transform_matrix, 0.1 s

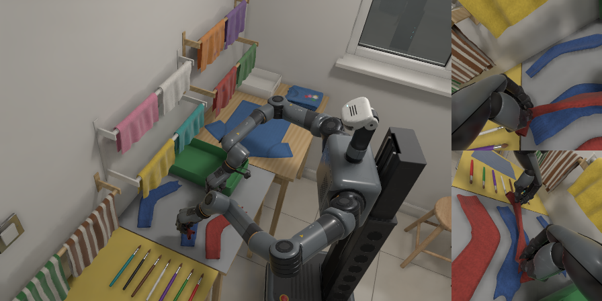R 547 -15 83, 0 0 -100, 84 54 0, 0, tips 17 44 121, 24 56 125, 6 56 125, -13 48 121. L 635 166 85, 0 0 -100, -100 -2 0, 0, tips 18 -45 120, 25 -60 124, 6 -57 124, -13 -54 121. Base. Camera 465 1039 1346, 4 -73 -68, -99 -12 7
right matrix: -0.542 0.841 -0.003 0.547 0.841 0.542 -0.003 -0.015 -0.001 -0.004 -1.000 0.083; gripper: 0.000; thumb: 0.017 0.044 0.121; index: 0.024 0.056 0.125; middle: 0.006 0.056 0.125; ring: -0.013 0.048 0.121
left matrix: 0.019 -1.000 0.004 0.635 -1.000 -0.019 -0.004 0.166 0.004 -0.004 -1.000 0.085; gripper: 0.000; thumb: 0.018 -0.045 0.120; index: 0.025 -0.060 0.124; middle: 0.006 -0.057 0.124; ring: -0.013 -0.054 0.121
base: 0.000 0.000 0.000

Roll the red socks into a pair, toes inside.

right matrix: -0.543 0.840 -0.006 0.527 0.840 0.543 -0.005 -0.009 -0.001 -0.007 -1.000 0.082; thumb: 0.021 0.070 0.108; index: 0.022 0.035 0.116; middle: 0.006 0.045 0.120
left matrix: 0.018 -1.000 0.000 0.615 -1.000 -0.018 -0.004 0.173 0.004 0.000 -1.000 0.084; thumb: 0.021 -0.067 0.109; index: 0.023 -0.041 0.116; middle: 0.006 -0.049 0.120
